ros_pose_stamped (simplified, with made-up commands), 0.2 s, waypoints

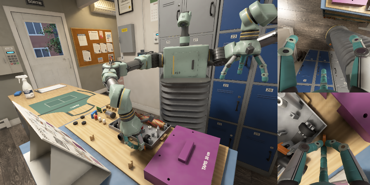R 578 -212 37, -7 20 -98, 98 -18 -11, 5, tips 0 -10 147, 10 7 147, -8 5 146. L 343 225 287, 0 0 -100, 21 -98 0, 142, tips 0 82 147, 71 -41 147, -71 -41 147. Base. Camera 1006 -72 445, -91 -25 -34, -24 97 -7
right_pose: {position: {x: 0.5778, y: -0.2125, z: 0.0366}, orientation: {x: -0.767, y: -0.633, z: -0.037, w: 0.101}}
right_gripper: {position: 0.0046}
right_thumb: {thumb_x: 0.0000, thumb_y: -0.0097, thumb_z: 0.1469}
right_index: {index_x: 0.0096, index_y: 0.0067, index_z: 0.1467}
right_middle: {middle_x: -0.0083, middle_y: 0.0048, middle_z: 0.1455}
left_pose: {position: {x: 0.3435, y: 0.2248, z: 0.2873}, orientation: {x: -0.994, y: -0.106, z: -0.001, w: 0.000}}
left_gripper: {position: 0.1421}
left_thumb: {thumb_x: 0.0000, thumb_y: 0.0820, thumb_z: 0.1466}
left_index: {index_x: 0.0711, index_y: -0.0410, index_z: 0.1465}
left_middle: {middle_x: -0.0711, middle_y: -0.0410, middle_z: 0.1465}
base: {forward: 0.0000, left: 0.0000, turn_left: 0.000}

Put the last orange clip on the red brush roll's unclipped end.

right_pose: {position: {x: 0.5780, y: -0.2123, z: 0.0439}, orientation: {x: -0.767, y: -0.633, z: -0.037, w: 0.101}}
right_gripper: {position: 0.0000}
right_thumb: {thumb_x: 0.0000, thumb_y: -0.0004, thumb_z: 0.1423}
right_index: {index_x: -0.0014, index_y: -0.0022, index_z: 0.1398}
right_middle: {middle_x: -0.0001, middle_y: 0.0002, middle_z: 0.1404}
left_pose: {position: {x: 0.3434, y: 0.2247, z: 0.2873}, orientation: {x: -0.994, y: -0.106, z: -0.001, w: 0.001}}
base: {forward: 0.0000, left: 0.0001, turn_left: 0.000}
